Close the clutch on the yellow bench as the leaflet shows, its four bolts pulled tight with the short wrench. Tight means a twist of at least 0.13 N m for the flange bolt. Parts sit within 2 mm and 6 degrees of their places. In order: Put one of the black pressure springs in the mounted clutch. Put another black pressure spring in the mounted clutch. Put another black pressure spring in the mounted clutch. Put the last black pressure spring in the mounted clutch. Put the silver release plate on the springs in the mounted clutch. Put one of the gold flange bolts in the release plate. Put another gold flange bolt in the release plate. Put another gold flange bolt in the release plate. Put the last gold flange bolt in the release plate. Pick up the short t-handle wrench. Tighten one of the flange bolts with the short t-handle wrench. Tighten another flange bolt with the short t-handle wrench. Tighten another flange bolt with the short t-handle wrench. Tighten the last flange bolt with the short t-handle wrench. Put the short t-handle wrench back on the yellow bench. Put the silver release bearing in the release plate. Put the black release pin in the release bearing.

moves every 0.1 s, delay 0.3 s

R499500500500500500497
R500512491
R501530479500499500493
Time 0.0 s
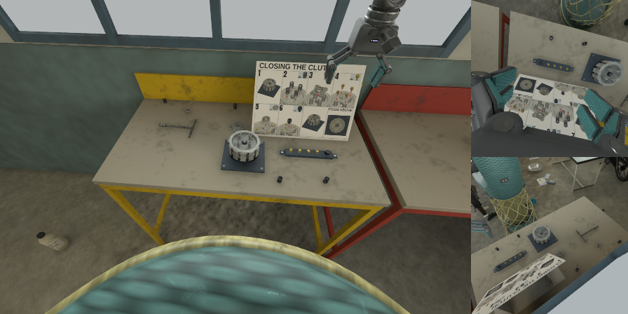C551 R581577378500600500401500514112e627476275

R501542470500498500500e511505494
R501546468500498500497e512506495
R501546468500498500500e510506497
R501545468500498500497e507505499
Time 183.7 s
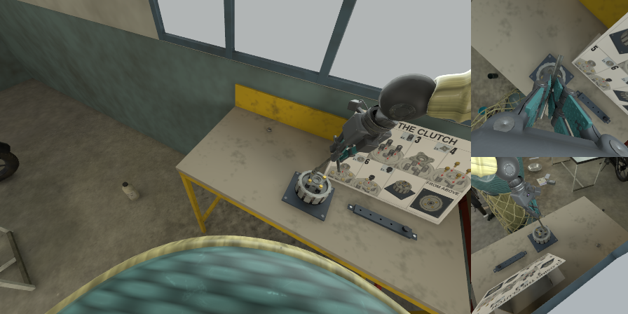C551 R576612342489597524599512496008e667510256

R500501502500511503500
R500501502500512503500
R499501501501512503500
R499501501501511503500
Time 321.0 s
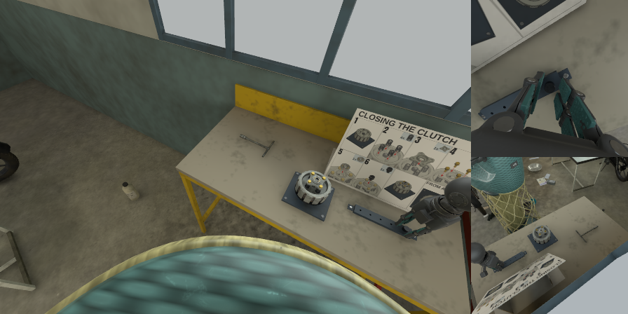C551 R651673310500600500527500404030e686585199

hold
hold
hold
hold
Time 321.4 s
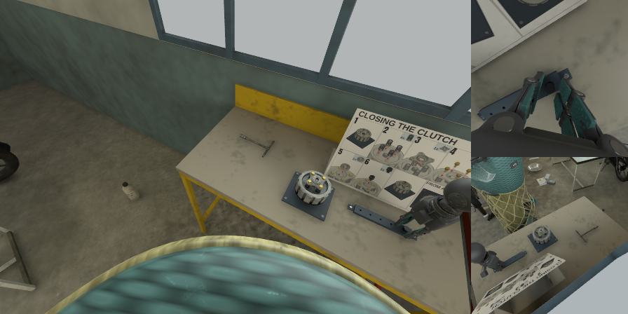C551 R651673310500600500527500404030e686585199

hold
R500489500
R498478501
R490467504
R479463509
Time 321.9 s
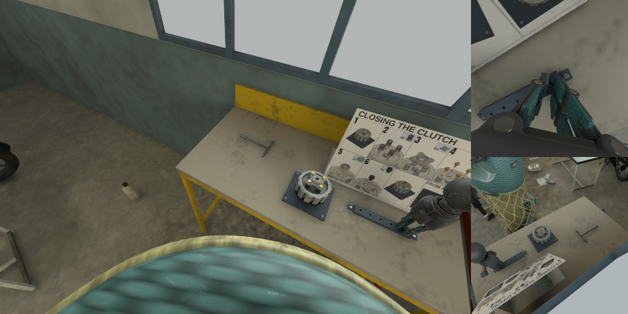C551 R650673311500600500527500404015e686585200

R466470515
R456480520
R452484522
R452485522
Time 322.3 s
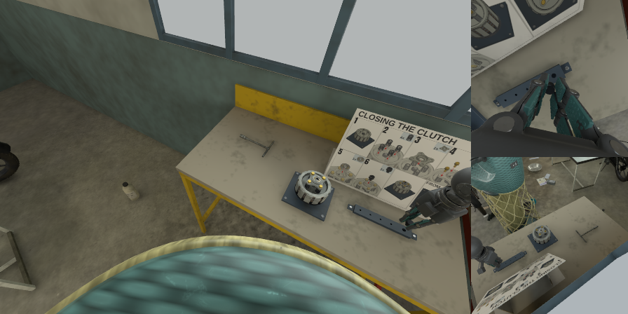C551 R648663312500600500527500404015e686584200

R452485521
R453485521501501501500
R452485522
R452485522e491473556
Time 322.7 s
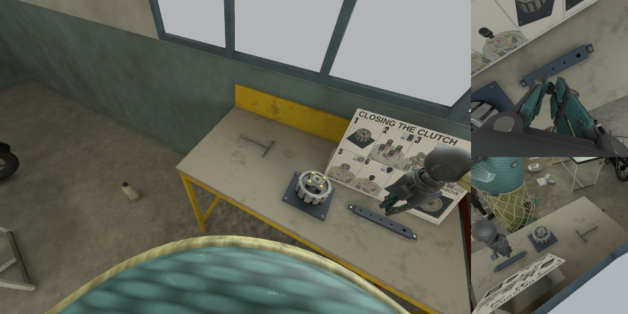C551 R627653321501600500527499404015e689573220

R452485522e488476556
R452485522e485476556
R452484522e481475555
R452485522e479477553
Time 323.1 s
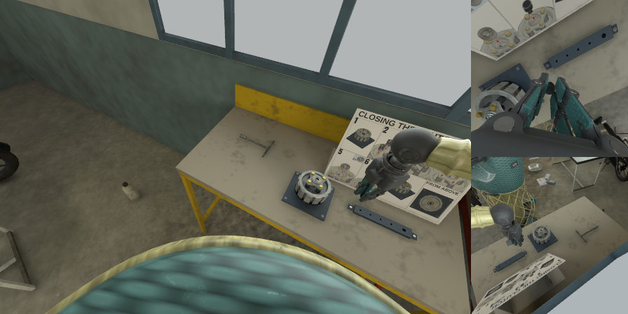C551 R606647329501600500526500404015e686560244

R452486521
R455489520
R470501514
R485512507
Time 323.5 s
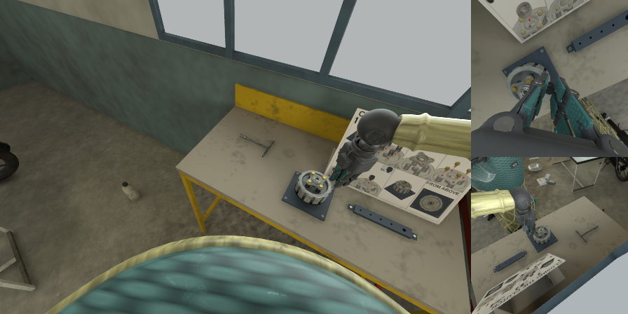C551 R585640338501600500526500404015e678549269

R495512502
R499507501e501506502
hold
hold
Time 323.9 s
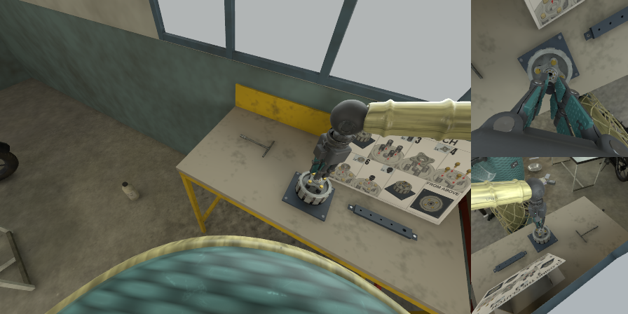C551 R572640344501600500526499403015e669543285

hold
hold
hold
hold
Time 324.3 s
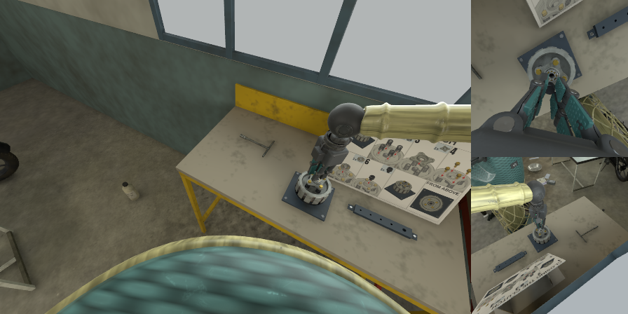C551 R571642344500600500526500403015e669545285

R504501501
R508503502
R509504502
R506504501
hold
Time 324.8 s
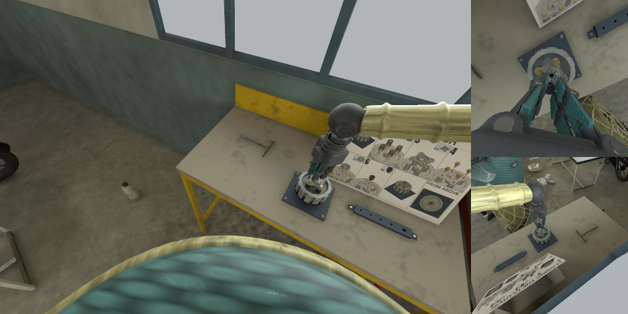C551 R572642344500600500526500404015e669545285

R500500500
hold
hold
hold
